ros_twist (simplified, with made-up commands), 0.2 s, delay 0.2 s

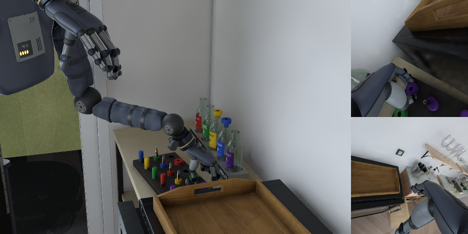R 456 -255 565, 0 0 -100, 100 0 0, 96, tips 15 -12 123, 21 106 124, 4 106 125, -13 107 122, -28 104 102. L 523 298 37, 0 0 -100, -98 -18 0, 26, tips 15 -27 124, 24 -67 125, 6 -68 124, -10 -40 60, -21 -40 54. Base. Camera 939 -1048 819, -33 87 -36, 93 36 0

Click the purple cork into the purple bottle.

right_twist: {linear: {x: 0.000, y: 0.000, z: 0.000}, angular: {x: 0.00, y: 0.00, z: 0.00}}
right_gripper: {position: 0.096}
right_thumb: {thumb_x: 0.000, thumb_y: 0.000, thumb_z: 0.000}
right_index: {index_x: 0.000, index_y: 0.000, index_z: 0.000}
right_middle: {middle_x: 0.000, middle_y: 0.000, middle_z: 0.000}
right_ring: {ring_x: 0.000, ring_y: 0.000, ring_z: 0.000}
right_little: {little_x: 0.000, little_y: 0.000, little_z: 0.000}
left_twist: {linear: {x: 0.000, y: 0.004, z: 0.133}, angular: {x: 0.00, y: 0.00, z: 0.00}}
left_gripper: {position: 0.011}
left_thumb: {thumb_x: 0.000, thumb_y: 0.000, thumb_z: 0.000}
left_index: {index_x: 0.000, index_y: 0.000, index_z: 0.000}
left_middle: {middle_x: 0.000, middle_y: 0.000, middle_z: 0.000}
left_ring: {ring_x: 0.000, ring_y: 0.000, ring_z: 0.000}
left_little: {little_x: 0.000, little_y: 0.000, little_z: 0.000}
cmd_vel: {linear: {x: 0.000, y: 0.000}, angular: {z: 0.00}}
